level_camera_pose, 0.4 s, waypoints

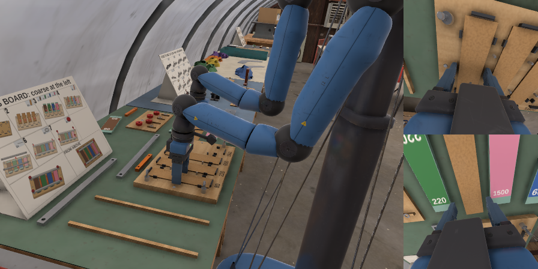R 15 484 1266, 0 100 0, 98 0 -20, 70. L -24 499 862, 0 100 0, 24 0 97, 64. Base. Camera 530, 3 38 92, 100 -9 0
R504621567500600500598500480070 L494625466500600500524500597064 B500500500

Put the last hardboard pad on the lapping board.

R504621569 L494622465500600499523500597066
